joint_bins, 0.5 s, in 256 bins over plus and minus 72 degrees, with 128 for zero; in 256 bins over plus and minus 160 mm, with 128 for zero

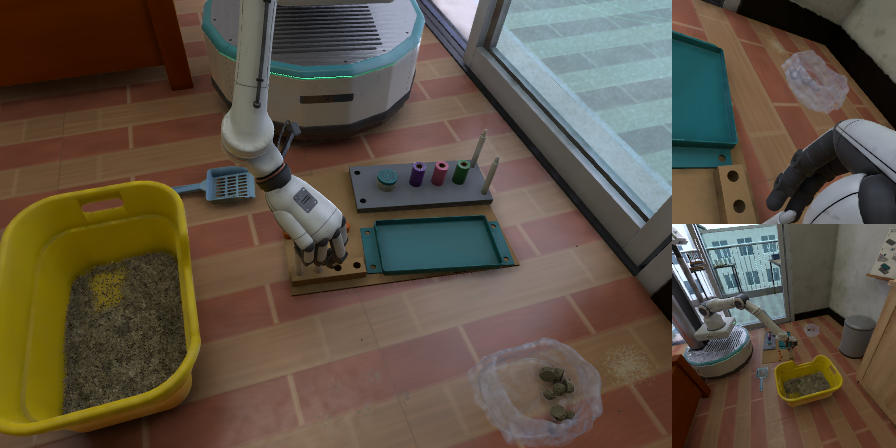R joints 17 74 68 -108 -46 77, 736 -72 114, -1 0 -100, 65 76 -1, 28, tips 21 42 176, 34 91 178, 9 91 178, -14 57 94, -30 56 85. Torso joints 24. Base. Camera 1289 -137 895, -61 11 -78, 14 99 4

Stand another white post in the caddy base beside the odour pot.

128 128 128 128 128 128 32 128 132 128 128 123 128 128 124 128 128 128 128 128 128 128 128 128 128 128
